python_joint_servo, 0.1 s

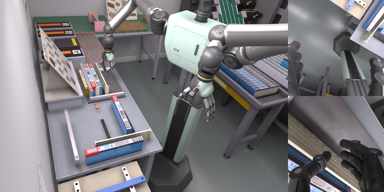R joints 72 119 -116 112 -46 -4 -39, 148 -595 123, 5 3 -100, -45 89 0, 17, tips 0 -18 145, 23 16 147, 0 16 147, -23 16 147. L joints 151 44 -131 125 -72 36 -109, 423 245 467, 0 0 -100, 0 -100 0, 126, tips 0 76 145, 23 -74 147, 0 -74 147, -23 -74 147. Torso joints 927. Base. Camera 1116 483 1039, -64 -46 -62, -66 75 12
right.servo_j([1.261, 2.084, -2.019, 1.949, -0.796, -0.064, -0.676])
right.gripper.move(0.017)
right.move_thumb(0.000, -0.018, 0.145)
right.move_index(0.023, 0.016, 0.147)
right.move_middle(0.000, 0.016, 0.147)
right.move_ring(-0.023, 0.016, 0.147)
left.servo_j([2.630, 0.764, -2.289, 2.177, -1.257, 0.635, -1.900])
left.gripper.move(0.126)
left.move_thumb(0.000, 0.076, 0.145)
left.move_index(0.023, -0.074, 0.147)
left.move_middle(0.000, -0.074, 0.147)
left.move_ring(-0.023, -0.074, 0.147)
torso.move(0.927)
base.move(0.000, 0.000, 0.000)

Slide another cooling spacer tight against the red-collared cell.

right.servo_j([1.317, 2.117, -2.098, 1.949, -0.745, -0.092, -0.453])
right.move_index(0.023, 0.017, 0.147)
right.move_middle(0.000, 0.017, 0.147)
right.move_ring(-0.023, 0.017, 0.147)
left.servo_j([2.631, 0.763, -2.289, 2.175, -1.257, 0.637, -1.901])
